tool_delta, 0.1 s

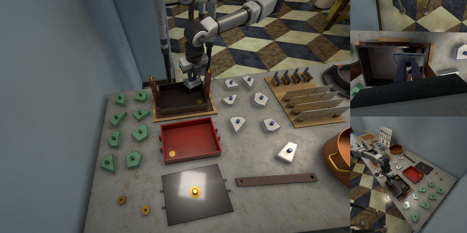R 34 513 560, -5 99 12, 94 0 34, 14. Base. Camera 623, -8 83 56, 100 9 0

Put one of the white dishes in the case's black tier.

R503501500500500500486
